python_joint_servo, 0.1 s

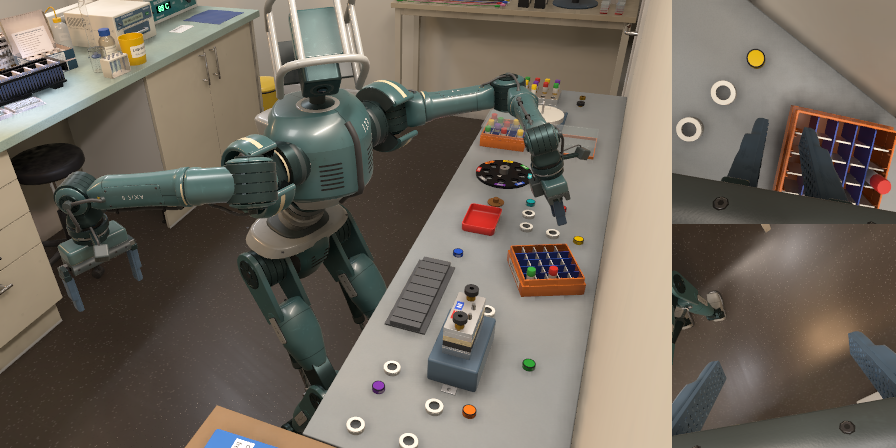R joints 121 27 69 110 62 86 40, 57 -589 192, 0 0 -100, 0 -100 0, 110. L joints 99 53 -95 102 78 -92 93, 511 299 114, 23 22 -95, 70 -71 1, 29. Torso joints 343. Base. Camera 1031 -900 915, -61 57 -55, 70 71 -5
right.servo_j([2.114, 0.464, 1.210, 1.915, 1.087, 1.496, 0.693])
right.gripper.move(0.110)
left.servo_j([1.736, 0.926, -1.651, 1.775, 1.357, -1.613, 1.616])
left.gripper.move(0.029)
torso.move(0.343)
base.move(0.000, 0.000, 0.000)

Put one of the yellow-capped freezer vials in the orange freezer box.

left.servo_j([1.734, 1.084, -1.639, 1.851, 1.344, -1.611, 1.533])
